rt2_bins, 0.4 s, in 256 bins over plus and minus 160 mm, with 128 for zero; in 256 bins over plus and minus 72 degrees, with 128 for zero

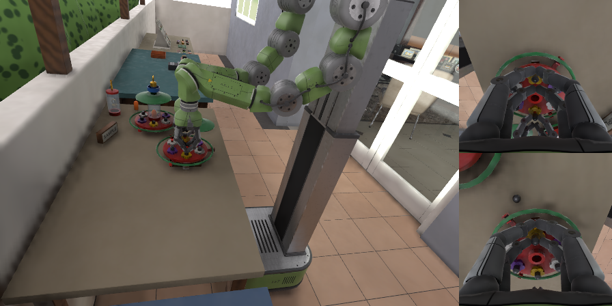R 491 -74 84, 0 0 -100, -100 1 0, 0, tips 18 -7 146, 18 7 145, -18 14 147, -18 -15 147. L 491 85 110, 0 0 -100, 100 -1 0, 0, tips 18 6 146, 18 -7 146, -18 -6 145, -18 7 146. Base. Camera 544 878 611, -22 -81 -54, -97 18 13

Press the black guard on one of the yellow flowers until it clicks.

0 128 128 124 128 128 128 255 128 128 128 128 128 128 128 128 128 128 128 128 128 128 128 128 128 128 255 128 128 128 128 128 128 128 128 128 128 128 128 128 128 128
